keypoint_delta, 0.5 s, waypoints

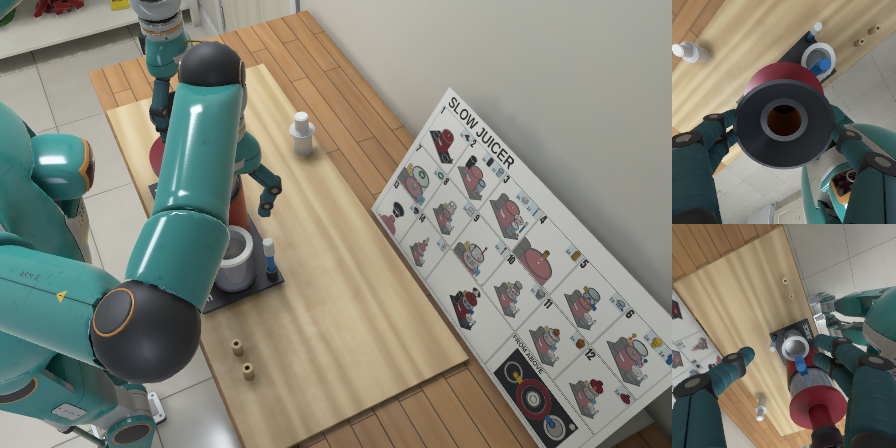R -146 681 579, -3 100 0, -99 -3 -12, 65, tips 0 -42 145, 12 41 147, -12 41 147. L -248 681 791, 0 100 0, -30 0 -95, 97, tips 0 59 146, 12 -55 147, -12 -55 147. Base. Camera 1007, 0 78 63, 100 0 0

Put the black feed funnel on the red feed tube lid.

R500500500504500501495500499t500500500i500500500m500500500 L500500500495500485504500514t500509500i500491500m500490500 B500500500
